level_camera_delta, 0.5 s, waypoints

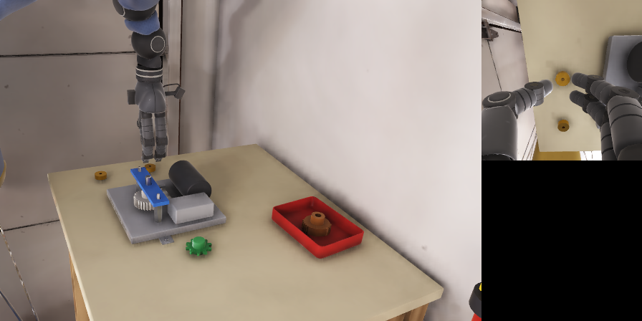R -187 464 999, 0 100 -1, 40 0 -91, 27, tips 0 -25 177, 15 24 178, -15 24 178. Camera 1371, 3 43 90, 100 -8 0

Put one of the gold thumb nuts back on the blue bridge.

R501534501501494500501t500501500i500500500m500500500
